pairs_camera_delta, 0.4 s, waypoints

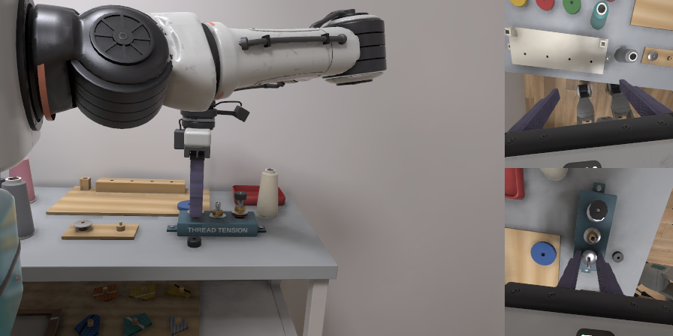R -115 81 760, -6 97 24, 12 25 -96, 32. L -526 -60 558, -6 97 24, 92 -3 38, 128. Base. Camera 316, 6 -97 -24

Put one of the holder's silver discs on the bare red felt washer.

R: position x=+0 y=+2 z=+0 rotation rx=+0.1 ry=+0.0 rz=+0.1 grip=+11 | L: position x=+0 y=+0 z=+0 | base forward=+0 left=+0 turn_left=+0.0
